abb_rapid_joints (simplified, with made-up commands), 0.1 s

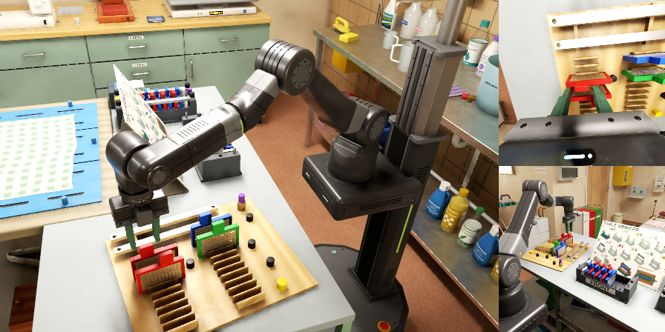R joints -24 61 39 0 80 106, 725 231 967, 0 0 -100, -99 -15 0, 42. Torso joints 467. Base. Camera 730 931 1630, -27 -78 -57, -95 31 3
MoveAbsJ [-24.4,60.9,38.7,0.1,80.3,105.7], v10, fine, tool0;
g_MoveTo 42.1;
Set_torso [467.3];
Set_base [0.0,0.0,0.0];

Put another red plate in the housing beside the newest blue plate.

MoveAbsJ [-24.3,60.8,38.9,0.1,80.2,105.5], v10, fine, tool0;
Set_base [0.1,-0.1,0.0];
